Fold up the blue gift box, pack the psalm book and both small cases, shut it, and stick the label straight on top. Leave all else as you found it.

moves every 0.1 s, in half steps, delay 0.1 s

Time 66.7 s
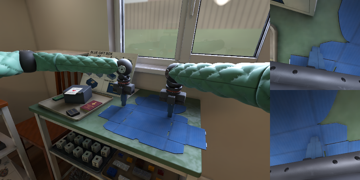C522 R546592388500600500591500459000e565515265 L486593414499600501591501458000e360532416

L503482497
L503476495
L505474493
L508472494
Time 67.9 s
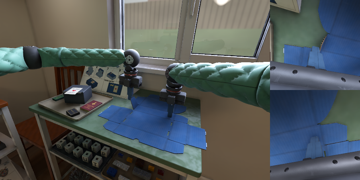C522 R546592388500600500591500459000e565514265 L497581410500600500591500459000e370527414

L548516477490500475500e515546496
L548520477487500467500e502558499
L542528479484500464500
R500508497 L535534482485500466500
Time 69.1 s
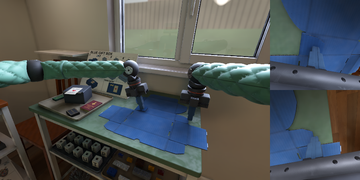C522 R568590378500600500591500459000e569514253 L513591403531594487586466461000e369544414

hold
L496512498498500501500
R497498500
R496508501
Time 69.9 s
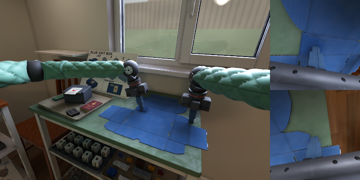C522 R568593377500600500591500459000e569516252 L513591403531594487585466461000e369544414

R484502505
R484502505e495502522
R484502505
R484496505
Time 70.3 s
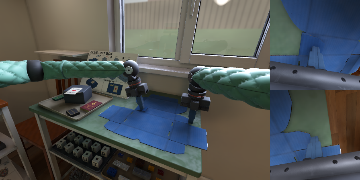C522 R568593378501600500591499458000e569515253 L513591403531594487586466461000e369544414

R484488505
R485482504
R485478504
R485476504
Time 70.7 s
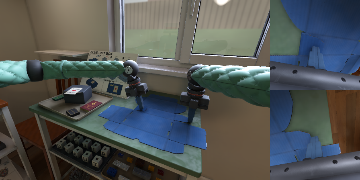C522 R567591378502600499591498458000e569514253 L512591403531594487586466461000e368544414

R484474505
R479470506
R476470509
R469470512
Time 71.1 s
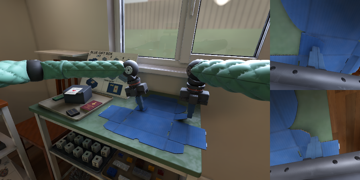C522 R565586379501600500591499458000e569513253 L512591403531594487586466461000e368544414

R463474514
R455482518e491496533
R449492520e489494534
R445498521503498507500
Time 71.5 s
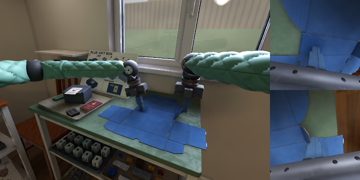C522 R559581382501600500591499459000e568510256 L512591403531594487586466461000e369544414

R445502521507500515500
R445514521510500525500
R446522523513500533500
R451530519516500536500
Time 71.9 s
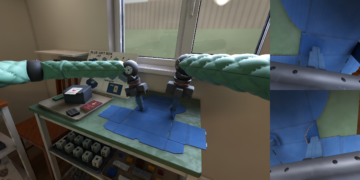C522 R548583387488599505590513459000e567513258 L512591403531594487586466461000e369544414

R461532516516500533500e504552499
R473532508510500522500
R485522504 L497506497
R491512502 L488478502
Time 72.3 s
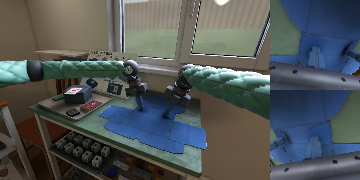C522 R541590390469594514586534461000e569522256 L512591403531594487586466461000e369544414

R497500500 L473448508500502500500e491480505
R506474495 L451430519503516500500e469470509
R521448488502498499500 L435436524507530502500e462474510
R543434481502484496500 L430450528508536504500e461482508
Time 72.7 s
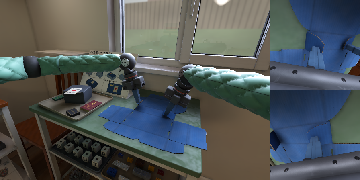C522 R542587389469594514586534461000e569522256 L506581406529594486583467454000e364539415

R560440472502470493500 L439462523508538504540e474488506
R565452469502464490500 L475476504510538500540e503492500
R558466467502462490500 L513484484510538497540
R517482458502462490500 L535488470510536497540
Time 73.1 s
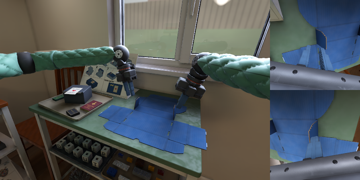C522 R554576383471595509593530481000e570518251 L497575409525596485567472431036e357535417

R479490448502462490500 L535486470510536497540
R454494439504460489500e506498472 L533486468512538496526
R451494439505460491500e506500472 L532486472511538494500
R451496439504462492500e504500473 L535488470511536494500
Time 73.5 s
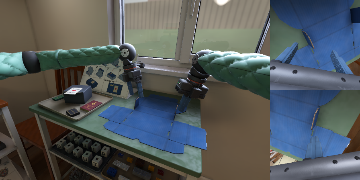C522 R550575372476597505597523509000e571517244 L505572403524596486545476414090e365533415

R452500441501462492500 L534492472511536494500
R454498442502462490500 L535496470512536496500
R452496441502462490500 L533500471512538496500
R454496439504462492500 L532512469511538494500e543508486
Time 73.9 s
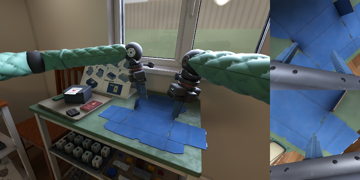C522 R541575360482598501592516537000e572516236 L513571396523596487519482403090e373533413

R454498442502462493500 L525522477511536494500
R452504444501462492500e502502480 L519532485511536494500
R451510445502462490500e502504480 L512540490509536495500
R450514448504460492500e502508480 L509544495511538494500
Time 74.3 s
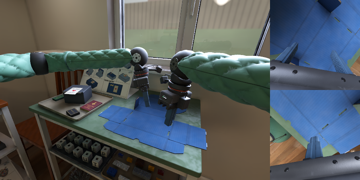C522 R531576348489599499579510561000e573517228 L518577392524596488491490401090e379534411

R450518448504462492500e502510480 L506544495512538496500
R450522448502462490500e502512486 L505546496512538496500
R457528453502462490500e501512489 L505540496511534494500
R468544467501460492500 L502526496507522497500
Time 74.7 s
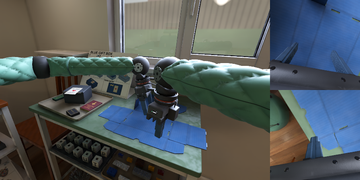C522 R521581337496600500559503581000e573518222 L520587391524597489464498407090e381538410

R483552485502464493500
R491538495502478496500 L497498500500500500500
L497498500
hold
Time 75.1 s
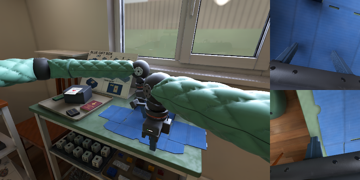C522 R518590334500600500541500591000e573521221 L520590391524597489459500409090e381540410

hold
hold
hold
R500508503 L500506500
R501520504 L501516502
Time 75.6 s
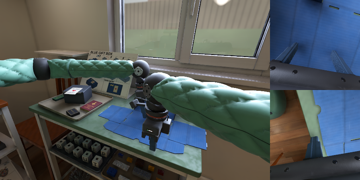C522 R518590334500600500541500591000e573521221 L520590391524597489459500409090e381540410

R502520506 L501520502
R501512504 L498516501
R502504509
R504504515
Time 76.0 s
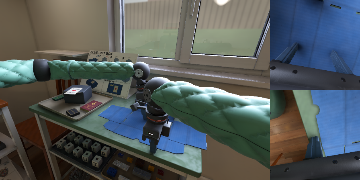C522 R519593335500600500541500591000e573522223 L521592391524596489459500409090e382542410

R504504515
R502502509
R502496506
R500488503
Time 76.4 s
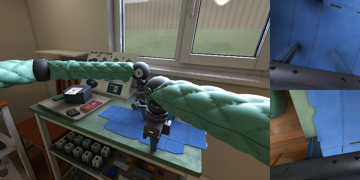C522 R519593337500600500542500591000e573522224 L521592391524597489459500409090e382542410

R500482503
R498476504e499490506 L497516500500502500500
R501474507e499488506
R500470510
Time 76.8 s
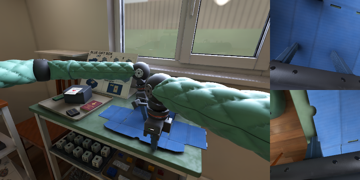C522 R520590337500600500541500591000e573522224 L521592391524597489459500409090e382542410

R503468513
R505464519
R508464527 L497516497
R512464534503500497500
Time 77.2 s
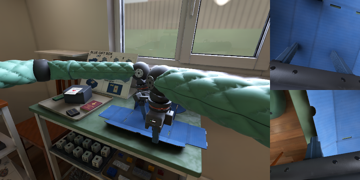C522 R521585339499600499542501591000e573519225 L521592392524597489459500409090e382542410

R517470543512500496500
R516480546519500492500
R518488545522500490500e499500511
R519498546522500490500e500502510
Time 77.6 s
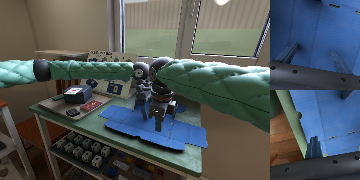C522 R525580348504600508541491591000e573518228 L521592392524596489459500409089e382542410

R519510546515500493500e499506521
R517520543
R514526537
R511528530
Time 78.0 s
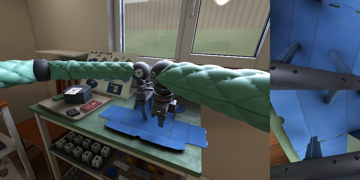C522 R529583358507598516541482590000e572518232 L521592392524597489459500409089e382542410

R507526518
R503520510
R502512506
R497500500
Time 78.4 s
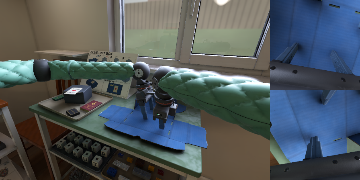C522 R531589361507598516541482590000e572520236 L521592392524597489459500409089e382542410

R488472479497500503500
R478446456493500503500
R472450436488500504500e502480473
R467474424485500507540
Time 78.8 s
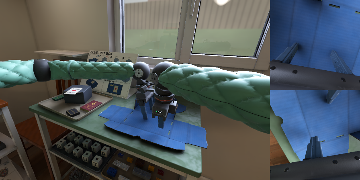C522 R528583356506599513541486590000e572519233 L521592392524597489459500409089e382542410

R481498418487500506540
R499510419490500503540
R520516425493500503540
R535518431493500503530
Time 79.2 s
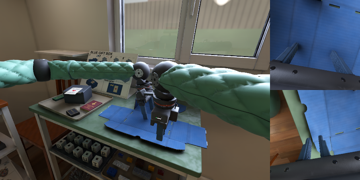C522 R526583339502600505541495591031e573519222 L521592392524597489459500409089e382542410

R550520447494500502500e499512444
R559520465494500502500e499510460
R551512503e500504500
R534504537497500500504
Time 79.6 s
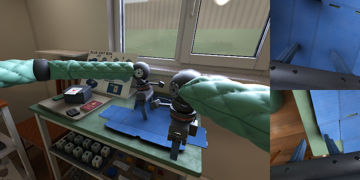C522 R537587329500600501541499591051e573521209 L521592392524597489459500409089e382542410

R517496550
R507496551500500500507
R495496548
R483498549502500499504
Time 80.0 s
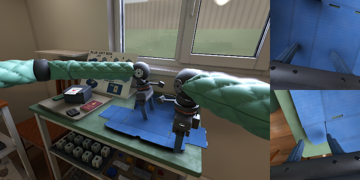C522 R541588339500600500541500591062e573521217 L521592392524596489459500409089e382542410

R473496547
R468496546500500500490
R465496543e496494559
R466498540500500500472
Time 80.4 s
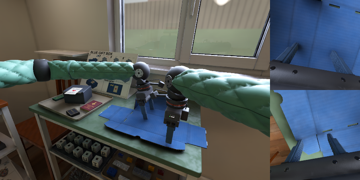C522 R536588349500600500541500591058e573521228 L521592392524597489459500409089e382542410

R465496533
R468498523502500499485
R470496511
R476496499500500500487
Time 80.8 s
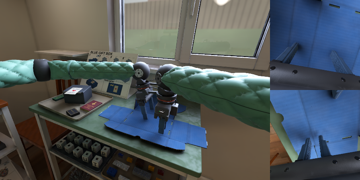C522 R529588356500600501541499591022e572519237 L521592392524597489459500409089e382542410

R483498491
R488498489500500500492
hold
R497496500
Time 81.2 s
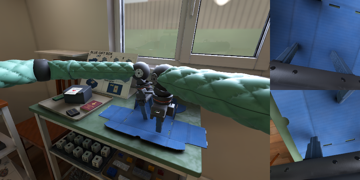C522 R526588354500600501541499591000e572519238 L521592392524597489459500409089e382542410

hold
hold
R497498500
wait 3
R489496473 L497518497
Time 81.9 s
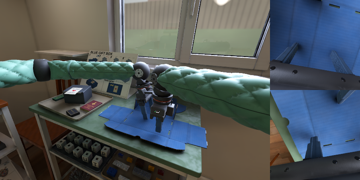C522 R526588355500600501541499591000e572519238 L521592392524597489459500409089e382542410

R481494444e504500463 L497522497
R478492431e506500449
R479494435500498500500e503506456
R481508444e502512465
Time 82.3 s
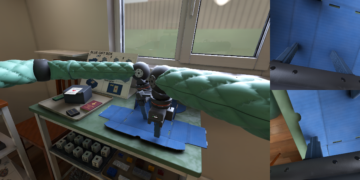C522 R523587345500600501541499591000e573519230 L521592392524597489459500409089e382542410

R482522453e502512470
R490526475
R496522495
R501514507
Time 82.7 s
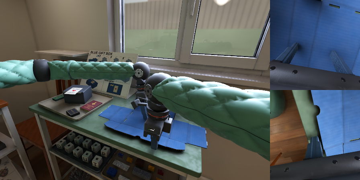C522 R520591336500600501541499591000e573521223 L521592392524596489459500409089e382543410

R503506510
R503498510
R502496509500498500500
R499492506
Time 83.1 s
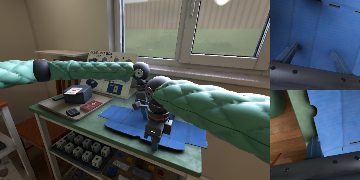C522 R521593338500600501541499591000e573522224 L521592392524596489459500409089e382542410

R500488503
R501484504
R499480506
R501476507
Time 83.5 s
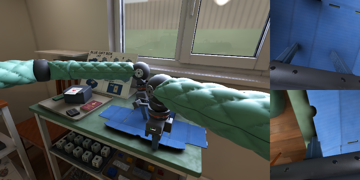C522 R521591338500600500540500592000e573521225 L521592392524596489459500409089e382542410

R502474509
R503470513
R504470515
R502478512
